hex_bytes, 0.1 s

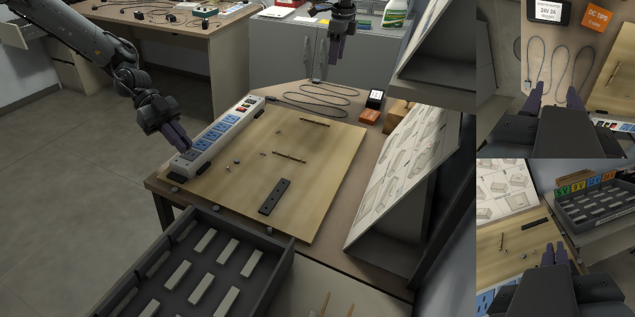R -136 427 582, 63 44 -64, -72 0 -70, 8. L 298 388 982, 0 100 0, -51 0 -86, 47. Base. Camera 531, -2 63 78, 100 3 0

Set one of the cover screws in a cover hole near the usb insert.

7E480180F800800800FFF8008008008008008007F3800800800
